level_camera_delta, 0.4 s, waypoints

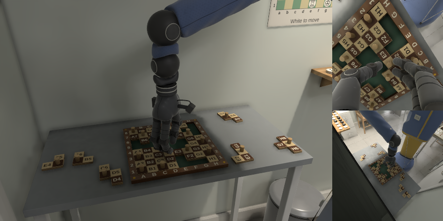R -2 465 686, 2 100 3, -48 3 -87, 26, tips 0 -25 177, 15 23 178, -15 23 178. Camera 514, -1 45 89, 100 2 0

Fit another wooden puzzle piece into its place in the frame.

R440478495500469500503t500499500i500502500m500502500
